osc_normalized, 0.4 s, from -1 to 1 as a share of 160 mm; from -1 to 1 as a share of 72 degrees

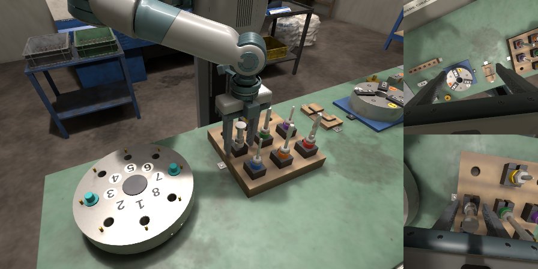R 608 -115 28, 0 0 -100, -22 98 0, 61. L 638 348 315, 0 0 -100, 0 -100 0, 128. Camera 1037 -289 481, -73 12 -67, 19 98 -3

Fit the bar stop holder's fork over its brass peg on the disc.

[-0.001, -0.002, -0.005, -0.001, 0.001, 0.007, 0.54, 0.000, 0.000, 0.000, 0.000, 0.000, 0.000, -1.00]
